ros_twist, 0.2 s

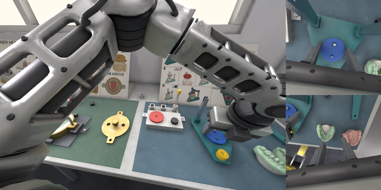R 408 -279 138, 0 0 -100, 60 -80 0, 39. L 405 -112 30, 31 4 -95, 12 -99 0, 59. Base. Camera 121 36 327, 75 33 -57, 40 -91 0

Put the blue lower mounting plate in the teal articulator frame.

right_twist: {linear: {x: 0.000, y: 0.000, z: 0.000}, angular: {x: 0.00, y: 0.00, z: 0.00}}
right_gripper: {position: 0.039}
left_twist: {linear: {x: 0.000, y: 0.000, z: 0.000}, angular: {x: 0.04, y: 0.02, z: 0.00}}
left_gripper: {position: 0.073}
cmd_vel: {linear: {x: 0.000, y: 0.000}, angular: {z: 0.00}}
